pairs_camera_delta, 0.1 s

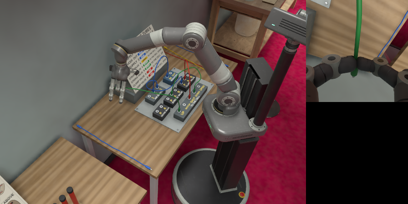R -188 -81 1691, -8 70 71, -21 68 -70, 0, tips 0 -13 159, 30 101 175, 0 8 161, -30 95 176. Base. Camera 2344, 0 -67 -74

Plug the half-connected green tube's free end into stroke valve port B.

position x=+42 y=-42 z=-8 rotation rx=-1.0 ry=+6.5 rz=-2.2 grip=+1 thumb thumb_x=+0 thumb_y=+19 thumb_z=-13 index index_x=+0 index_y=+6 index_z=-5 middle middle_x=+0 middle_y=-29 middle_z=-22 ring ring_x=+0 ring_y=+0 ring_z=+0 | base forward=+0 left=+0 turn_left=+0.0
